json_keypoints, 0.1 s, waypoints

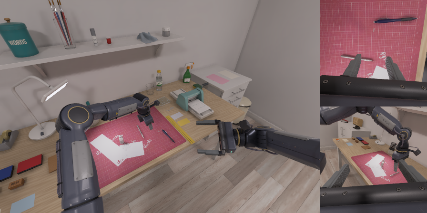R 448 -51 1060, -5 98 -18, 95 11 30, 110. L 638 231 875, 24 -7 -97, -74 -66 -14, 54. Camera 57 20 1500, 76 18 -62, 23 -97 0
{"right": {"points": [454.9, -168.7, 1081.9, 386.8, -57.9, 1040.4, 510.1, -43.9, 1079.3]}, "left": {"points": [609.5, 239.4, 990.8, 611.0, 206.6, 869.6, 665.8, 255.5, 879.7]}}

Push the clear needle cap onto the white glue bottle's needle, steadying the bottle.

{"right": {"points": [454.7, -168.9, 1081.6, 386.6, -58.1, 1040.0, 509.8, -44.0, 1079.1]}, "left": {"points": [675.0, 197.1, 959.9, 657.1, 178.9, 837.7, 714.0, 217.7, 843.1]}}
